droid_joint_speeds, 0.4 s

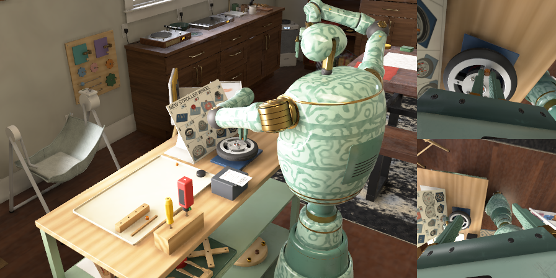R joints 141 54 -108 100 -110 133 -135, 408 -300 449, 0 0 -100, -74 -67 0, 110. L joints 74 11 -83 76 103 -107 35, 493 25 88, 1 1 -100, -90 -44 -1, 13. Torso joints 387. Base. Camera -917 1149 1050, 74 -48 -47, -56 -83 -3

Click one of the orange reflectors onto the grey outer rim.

[0.00, 0.00, 0.00, -0.01, 0.00, 0.00, -0.01, 0.00, -0.04, -0.02, 0.00, -0.05, -0.05, 0.04, -0.05, 1.00, 0.000, 0.000, 0.000, 0.000]
